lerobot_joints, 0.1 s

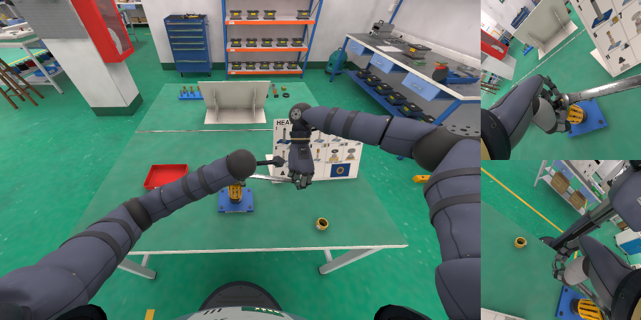R joints 88 34 -101 80 117 -105 -135, 468 -205 198, -3 0 -100, -100 -3 3, 20, tips 16 29 124, 24 63 125, 6 65 125, -10 43 56, -22 42 51. L joints 47 12 -62 109 12 -107 70, 498 -4 183, 1 0 -100, -99 -12 -1, 23, tips 17 -21 107, 16 -74 108, 7 -45 62, -10 -43 56, -22 -42 51. Torso joints 771. Base. Head 0 48. Camera 129 0 681, 67 0 -74, 0 -100 0
{"right_j1.pos": 87.9, "right_j2.pos": 33.6, "right_j3.pos": -101.3, "right_j4.pos": 80.0, "right_j5.pos": 117.5, "right_j6.pos": -105.4, "right_j7.pos": -134.7, "right_grip.pos": 20, "right_thumb_x.pos": 15.6, "right_thumb_y.pos": 29.3, "right_thumb_z.pos": 123.8, "right_index_x.pos": 24.0, "right_index_y.pos": 63.0, "right_index_z.pos": 125.0, "right_middle_x.pos": 6.1, "right_middle_y.pos": 64.7, "right_middle_z.pos": 125.1, "right_ring_x.pos": -10.2, "right_ring_y.pos": 42.9, "right_ring_z.pos": 56.1, "right_little_x.pos": -22.1, "right_little_y.pos": 42.3, "right_little_z.pos": 50.8, "left_j1.pos": 47.1, "left_j2.pos": 11.6, "left_j3.pos": -62.4, "left_j4.pos": 109.1, "left_j5.pos": 12.3, "left_j6.pos": -106.8, "left_j7.pos": 70.3, "left_grip.pos": 24, "left_thumb_x.pos": 16.8, "left_thumb_y.pos": -21.0, "left_thumb_z.pos": 106.6, "left_index_x.pos": 16.4, "left_index_y.pos": -74.0, "left_index_z.pos": 107.7, "left_middle_x.pos": 6.5, "left_middle_y.pos": -44.8, "left_middle_z.pos": 62.5, "left_ring_x.pos": -9.8, "left_ring_y.pos": -42.9, "left_ring_z.pos": 55.9, "left_little_x.pos": -21.9, "left_little_y.pos": -41.8, "left_little_z.pos": 50.9, "t1.pos": 771.3, "forward.pos": 0.0, "left.pos": 0.0, "turn_left.pos": 0.0, "pan.pos": 0.0, "tilt.pos": 48.0}

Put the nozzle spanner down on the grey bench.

{"right_j1.pos": 87.8, "right_j2.pos": 33.5, "right_j3.pos": -101.4, "right_j4.pos": 80.0, "right_j5.pos": 117.4, "right_j6.pos": -105.2, "right_j7.pos": -134.6, "right_grip.pos": 5, "right_thumb_x.pos": 17.5, "right_thumb_y.pos": 51.8, "right_thumb_z.pos": 115.6, "right_index_x.pos": 21.9, "right_index_y.pos": 51.7, "right_index_z.pos": 121.2, "right_middle_x.pos": 5.6, "right_middle_y.pos": 49.1, "right_middle_z.pos": 118.2, "right_ring_x.pos": -10.6, "right_ring_y.pos": 42.4, "right_ring_z.pos": 55.9, "right_little_x.pos": -21.6, "right_little_y.pos": 41.9, "right_little_z.pos": 51.1, "left_j1.pos": 47.1, "left_j2.pos": 11.9, "left_j3.pos": -62.8, "left_j4.pos": 109.2, "left_j5.pos": 12.4, "left_j6.pos": -106.6, "left_j7.pos": 70.9, "left_grip.pos": 9, "left_thumb_x.pos": 18.0, "left_thumb_y.pos": -35.3, "left_thumb_z.pos": 101.6, "left_index_x.pos": 18.4, "left_index_y.pos": -60.7, "left_index_z.pos": 102.6, "left_middle_x.pos": 6.6, "left_middle_y.pos": -44.8, "left_middle_z.pos": 62.6, "left_ring_x.pos": -9.9, "left_ring_y.pos": -42.2, "left_ring_z.pos": 56.1, "left_little_x.pos": -21.4, "left_little_y.pos": -41.5, "left_little_z.pos": 50.9, "t1.pos": 774.9, "forward.pos": 0.0, "left.pos": 0.0, "turn_left.pos": 0.0, "pan.pos": 0.0, "tilt.pos": 48.0}
